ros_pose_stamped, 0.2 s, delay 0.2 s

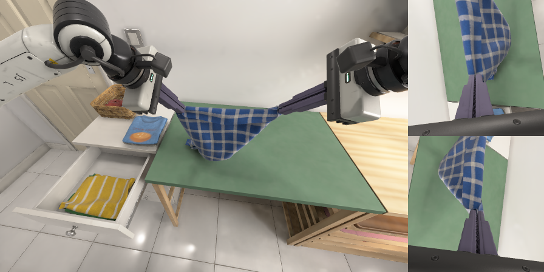R 477 -213 1116, 59 26 -76, 80 -11 59, 2. L 520 74 1089, 49 -34 -80, -82 12 -56, 2. Base. Head 0 45. Camera 151 0 1341, 71 0 -71, 0 -100 0
right_pose: {position: {x: 0.4770, y: -0.2127, z: 1.1163}, orientation: {x: 0.672, y: 0.655, z: 0.323, w: 0.120}}
right_gripper: {position: 0.0024}
left_pose: {position: {x: 0.5195, y: 0.0737, z: 1.0886}, orientation: {x: -0.590, y: 0.743, z: -0.303, w: 0.090}}
left_gripper: {position: 0.0015}
base: {forward: 0.0000, left: 0.0000, turn_left: 0.000}
head: {pan: 0.001, tilt: 0.787}

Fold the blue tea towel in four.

right_pose: {position: {x: 0.4722, y: -0.2123, z: 1.1533}, orientation: {x: 0.654, y: 0.651, z: 0.351, w: 0.157}}
right_gripper: {position: 0.0005}
left_pose: {position: {x: 0.5146, y: 0.0750, z: 1.1324}, orientation: {x: -0.568, y: 0.736, z: -0.350, w: 0.115}}
left_gripper: {position: 0.0002}
head: {pan: 0.001, tilt: 0.786}
